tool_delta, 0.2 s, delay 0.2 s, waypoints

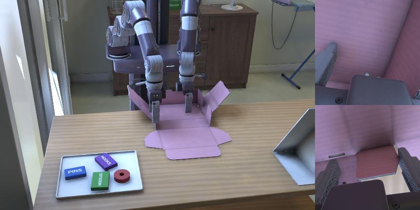R -7 708 1278, 1 100 -5, 13 -5 -99, 94. L 138 742 1432, 1 100 -4, -15 5 99, 93. Base. Camera 1514, 0 46 89, 100 -1 0

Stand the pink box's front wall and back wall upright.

R500472470501500498501 L500501512495499500501 B500500500
